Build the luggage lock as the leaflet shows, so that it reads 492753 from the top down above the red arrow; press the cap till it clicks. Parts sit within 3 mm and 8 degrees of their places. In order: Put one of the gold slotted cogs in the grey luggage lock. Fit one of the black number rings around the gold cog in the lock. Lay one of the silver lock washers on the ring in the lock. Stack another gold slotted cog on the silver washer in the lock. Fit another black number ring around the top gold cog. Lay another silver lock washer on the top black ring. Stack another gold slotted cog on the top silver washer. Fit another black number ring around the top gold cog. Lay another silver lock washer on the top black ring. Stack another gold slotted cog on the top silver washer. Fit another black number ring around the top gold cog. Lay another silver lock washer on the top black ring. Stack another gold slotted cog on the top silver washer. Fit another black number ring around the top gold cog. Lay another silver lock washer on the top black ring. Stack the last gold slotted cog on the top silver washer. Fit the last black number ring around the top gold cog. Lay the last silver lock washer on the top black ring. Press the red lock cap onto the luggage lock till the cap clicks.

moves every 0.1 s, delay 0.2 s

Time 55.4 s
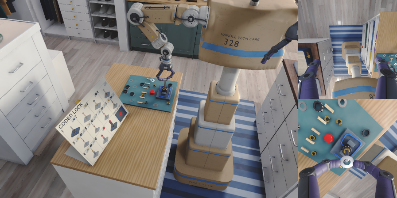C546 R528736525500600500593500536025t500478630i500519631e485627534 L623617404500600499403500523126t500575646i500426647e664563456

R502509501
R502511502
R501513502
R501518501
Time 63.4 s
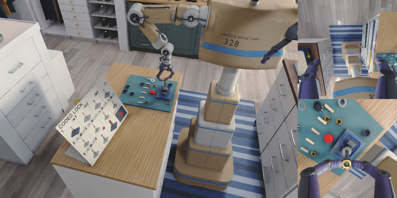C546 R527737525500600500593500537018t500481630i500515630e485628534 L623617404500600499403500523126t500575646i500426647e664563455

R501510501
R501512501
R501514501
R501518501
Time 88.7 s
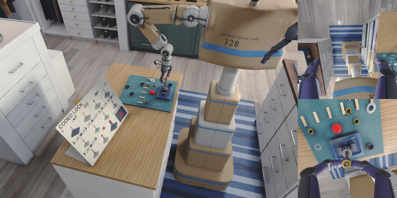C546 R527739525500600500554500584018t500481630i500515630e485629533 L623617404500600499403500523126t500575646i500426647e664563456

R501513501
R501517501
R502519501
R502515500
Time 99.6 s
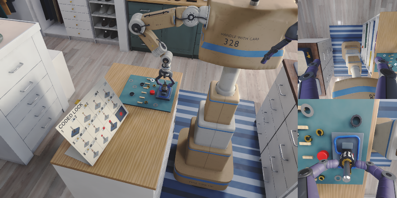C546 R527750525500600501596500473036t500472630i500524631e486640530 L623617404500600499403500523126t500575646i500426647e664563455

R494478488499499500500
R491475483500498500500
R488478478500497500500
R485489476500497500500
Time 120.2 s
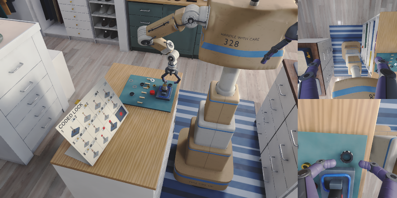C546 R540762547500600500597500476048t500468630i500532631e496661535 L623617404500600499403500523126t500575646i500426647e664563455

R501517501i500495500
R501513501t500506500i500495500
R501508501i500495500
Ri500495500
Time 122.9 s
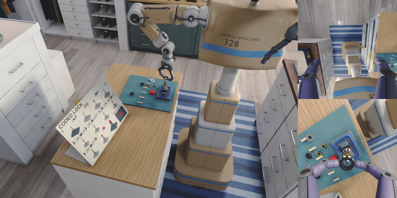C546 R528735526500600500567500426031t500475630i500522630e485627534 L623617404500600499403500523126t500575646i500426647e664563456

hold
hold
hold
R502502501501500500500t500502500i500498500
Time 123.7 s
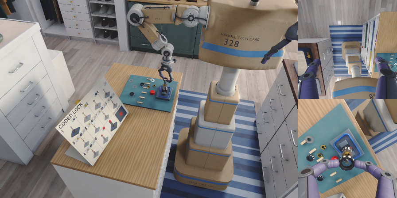C546 R528737524499600502563502422030t500475630i500522630e485628533 L623617404500600499403500523126t500575646i500426647e664563456

R502518502
R501515501
R501510501
R501507501
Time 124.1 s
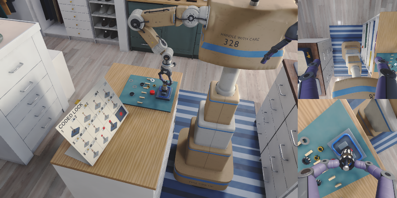C546 R528744525499600503563502422030t500475630i500522630e485635532 L623617404500600499403500523126t500575646i500426647e664563456

R501506501
R502506501
R502505501
R501503501
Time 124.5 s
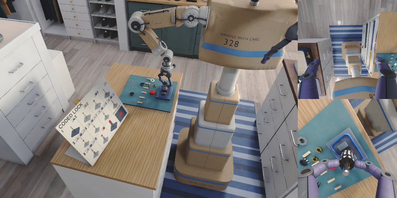C546 R528747525499600503563502422030t500475630i500522630e486638531 L623617404500600499403500523126t500575646i500426647e664563456

R501502501
hold
hold
hold
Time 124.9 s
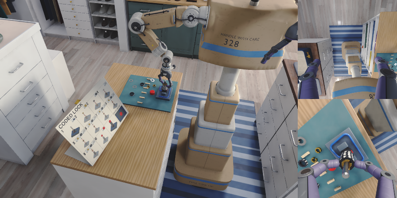C546 R528748525499600503563502422030t500475630i500522630e486639531 L623617404500600499403500523126t500575646i500426647e664563456

R502500501i500498500
R502499501t500501500i500499500
R501499501t500499500i500501500
R501498501t500497500i500503500
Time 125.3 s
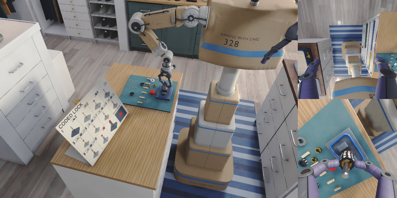C546 R528748525499600503563502422030t500475630i500522631e486639531 L623617404500600499403500523126t500575646i500426647e664563456

R501496501t500496500i500504500
R501493501
R501485501t500499500i500503500
R500477502
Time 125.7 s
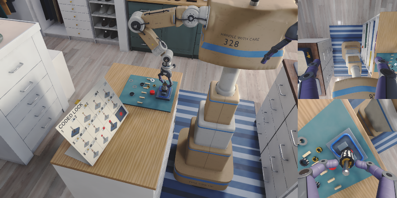C546 R528746525499600503563503422036t500472630i500525631e486638531 L623617404500600499403500523126t500575646i500426647e664563456

R494477504
R485483507i500501500
R472491511499500500500
R461498516e504464512
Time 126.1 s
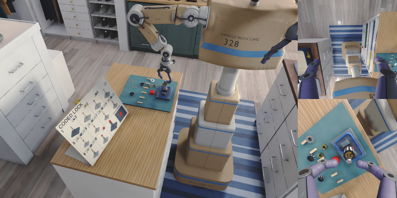C546 R526737526499600503563503422039t500471630i500527631e485629533 L623617404500600499403500523126t500575646i500426647e664563456

R454503518
R449508520499500500500
R447517520
R449525519499500500500
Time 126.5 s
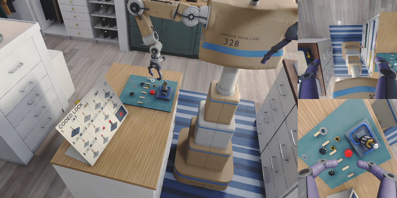C546 R507737532499600502563502422039t500471630i500528631e486616537 L623617404500600499403500523126t500575646i500426647e664563455

R450534519
R453539519
R461538516
R471533512500500501500
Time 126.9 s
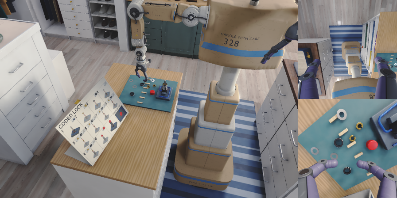C546 R485749540500600500563500422039t500471630i500528631e486621536 L623617404500600499403500523126t500575646i500426647e664563455

R484524507
R494514503500500501500
R499507501
hold
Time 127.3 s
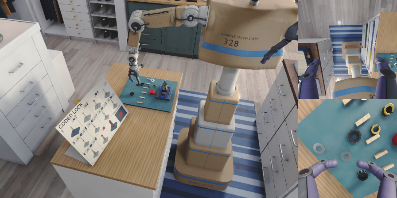C546 R474761544501600500563499422039t500471630i500528631e486637532 L623617404500600499403500523126t500575646i500426647e664563455

R501501501
hold
R501501501t500501500i500499500
R500507501t500503500i500496499
R500514501t500501500i500499500
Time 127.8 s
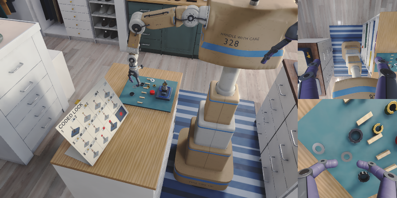C546 R473762544500600500563500422039t500472630i500528631e486639532 L623617404500600499403500523126t500575646i500426647e664563455

R501515501t500502500i500497499
R502513501t500499500i500500501
R501510501t500501499i500497499
R501506501t500501500i500500501
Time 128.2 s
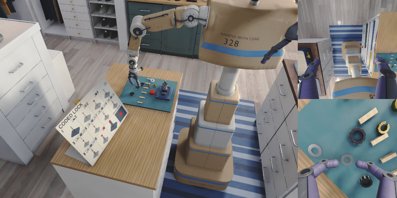C546 R473767544500600500563500422035t500474630i500525630e488644531 L623617404500600499403500523126t500575646i500426647e664563455

R501503501
hold
Ri500501500
hold
Rt500505500i500496500
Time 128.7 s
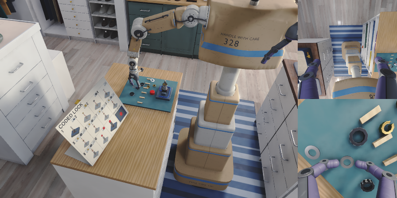C546 R473769544500600500563500422033t500475630i500524630e488647531 L623617404500600499403500523126t500575646i500426647e664563455

hold
R501500500
Rt500503500i500495500
R501501501t500498500i500499500
R501502501t500499499i500498499
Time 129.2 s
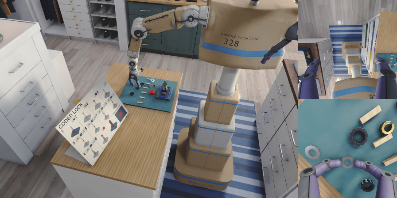C546 R473769544500600500563500422026t500479630i500521630e488647531 L623617404500600499403500523126t500575646i500426647e664563455

Rt500501499i500496499
Ri500497499
hold
hold
R501500501t500501500
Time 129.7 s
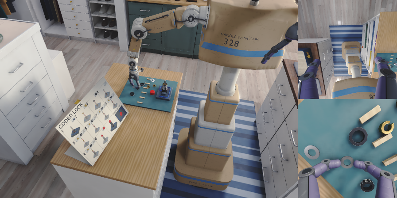C546 R473769544500600500563500422026t500478630i500521630e488647531 L623617404500600499403500523126t500575646i500426647e664563455

R501498501
R501495501i500498500
R503492500i500499500
R510483497
R518473494
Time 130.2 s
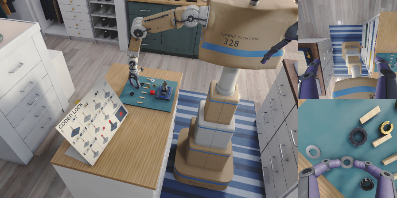C546 R473768544500600500563500422026t500478630i500520630e488646531 L623617404500600499403500523126t500575646i500426647e664563455

R530465490
R542460487
R550458484
R554460481e504460512
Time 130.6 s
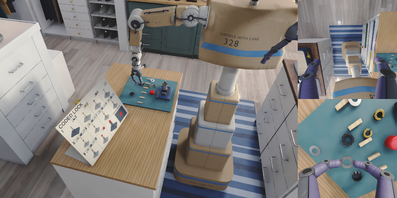C546 R480757542499600500563501422026t500478630i500520631e485632533 L623617404500600499403500523126t500575646i500426647e664563455

R556466481
R555474482
R553484483
R550493484
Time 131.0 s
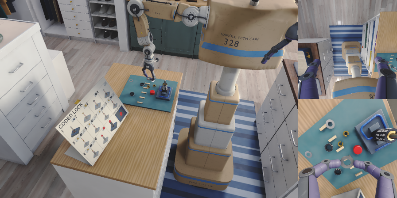C546 R503740534499600500563501422026t500478630i500520631e486617537 L623617404500600499403500523126t500575646i500426647e664563455

R541499487
R531502490
R518503495
R510503499
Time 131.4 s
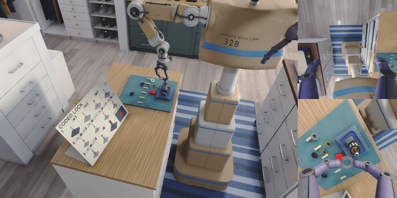C546 R523735526500600500563500422026t500478630i500520631e485622536 L623617404500600499403500523126t500575646i500426647e664563455

R504503500
hold
hold
hold
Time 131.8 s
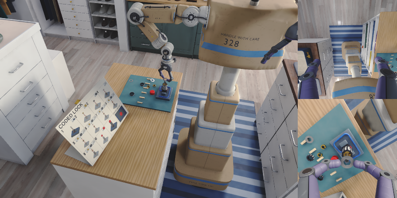C546 R528736525500600500563500422026t500478630i500520631e485627534 L623617404500600499403500523126t500575646i500426647e664563456

R501503501
R501505502
R502507502
R502509501
R502511501
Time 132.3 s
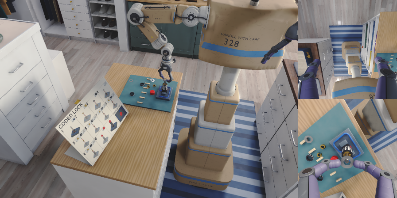C546 R528737525500600500563500422026t500478630i500520631e485628534 L623617404500600499403500523126t500575646i500426647e664563456

R501512501
R501513502
R501513502
R502510501
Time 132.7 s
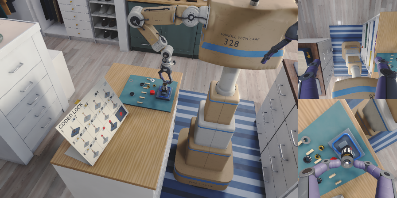C546 R528741525500600500563500422026t500478630i500520631e485632533 L623617404500600499403500523126t500575646i500426647e664563456

R502507500
R501505501
R501504501
hold
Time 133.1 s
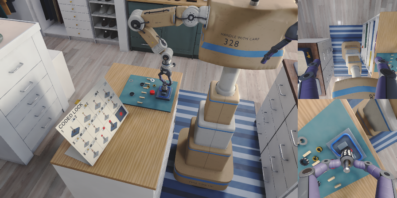C546 R528745525500600500563500422026t500478630i500520631e486636532 L623617404500600499403500523126t500575646i500426647e664563456

hold
hold
R501500501
R501499501t500499500i500499500
R501499501t500498500i500502500
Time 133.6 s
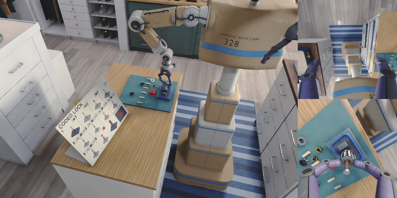C546 R528746525500600500563500422026t500478630i500520631e486637531 L623617404500600499403500523126t500575646i500426647e664563456

R501498501t500495500i500505500
R502496501t500494500i500508500
R502493501500501500500
R501486501500506500500t500498500
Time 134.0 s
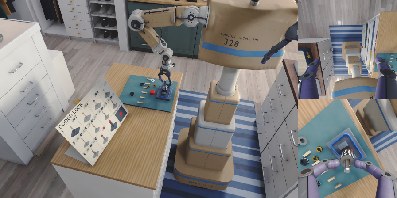C546 R528745525500600500563500422032t500474630i500523631e486636532 L623617404500600499403500523126t500575646i500426647e664563456

R500479502500512500500
R497482506500522500500
R494489511500530500500
R488498518500535500500
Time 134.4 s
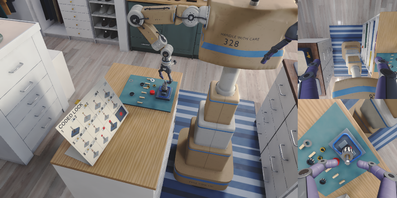C546 R527738525500600500551500414040t500471630i500528631e485630533 L623617404500600499403500523126t500575646i500426647e664563456

R482506523500538500500
R477516528500540501500
R476525529500539501500
R479534527499538500500
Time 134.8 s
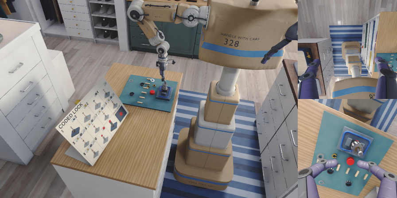C546 R520738533500600500500500400040t500471630i500528631e485623535 L623617404500600499403500523126t500575646i500426647e664563456

R482539523500536500500
R487539517500530500500
R493534510500523501500
R498523505500513501500
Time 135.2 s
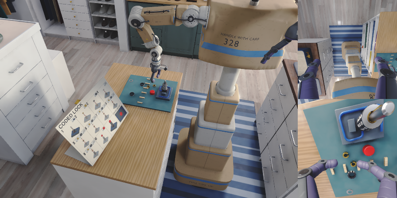C546 R511753544501600500447500415040t500471630i500528631e486633534 L623617404500600499403500523126t500575646i500426647e664563455

R500515502500506501500
R501507501
hold
R501501501
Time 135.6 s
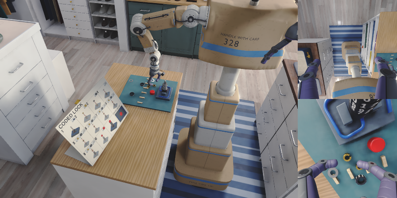C546 R510762545500600499434500425040t500471630i500528631e487643533 L623617404500600499403500523126t500575646i500426647e664563455

hold
R501502501t500507500i500495500
R501509501e500505495
R501517501501500500500i500495500
R501517500i500495500
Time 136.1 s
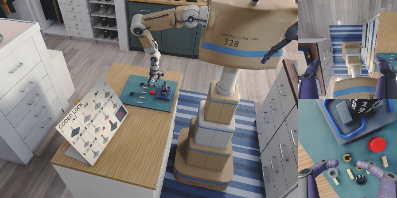C546 R510763546500600500434500425035t500475630i500526631e488643533 L623617404500600499403500523126t500575646i500426647e664563455

R501513501500500500500t500501500i500495500
R501508501t500501500i500495500
Rt500503500i500495500
Rt500503500i500495500
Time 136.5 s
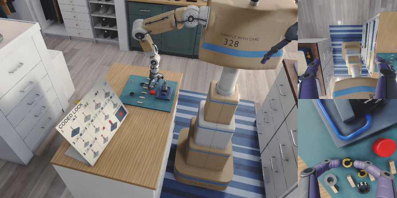C546 R510769546500600500434500425025t500479630i500520631e489649531 L623617404500600499403500523126t500575646i500426647e664563456

R501501501t500504500i500495500
Rt500499499i500499499
Rt500499499i500499499
R501502501
Rt500502500i500498500
R501500500i500498500
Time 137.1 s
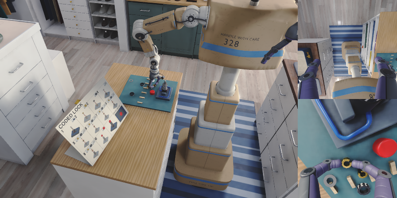C546 R510769546500600500434500425020t500480630i500516631e489650531 L623617404500600499403500523126t500575646i500426647e664563456

R501497500
R502492500
R504483498500498500500i500498499
R505475496500495500500
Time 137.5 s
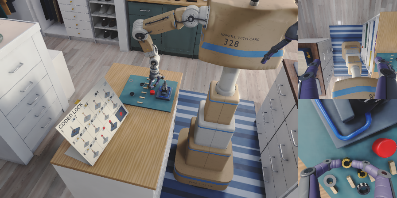C546 R510769545500600500434500425019t500481630i500516631e489649531 L623617404500600499403500523126t500575646i500426647e664563456

R508467492500489500500
R512462488500482500500
R515460485499474500500
R516461484499467500500
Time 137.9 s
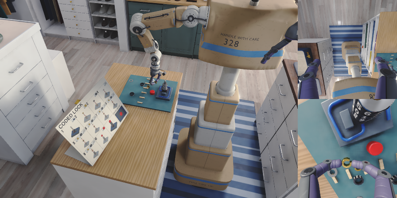C546 R511758543500600501440500420019t500481630i500516631e487640533 L623617404500600499403500523126t500575646i500426647e664563456

R516466483500464500500
R516473484500463500500
R516481484500463499500
R516489484500463499500
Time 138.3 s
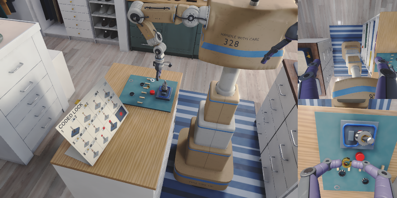C546 R518741536499600500482500402019t500481630i500516631e485625536 L623617404500600499403500523126t500575646i500426647e664563456

R515496484500463500500
R515500485500466500500
R512502488500473500500
R509503492499481500500
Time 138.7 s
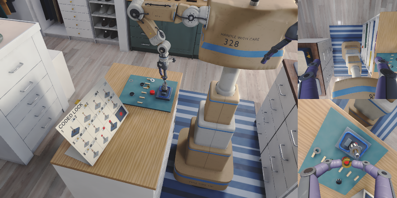C546 R524735529500600500536500407019t500481630i500516631e485623536 L623617404500600499403500523126t500575646i500426647e664563456

R506503496499489500500
R503503499500495500500
R502502501
hold
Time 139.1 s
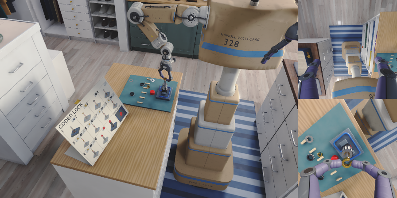C546 R527736524500600500563500422019t500481630i500516631e485627534 L623617404500600499403500523126t500575646i500426647e664563456

hold
hold
R501503501t500503498i500496498
R501505501500501500500i500495498
R501507501
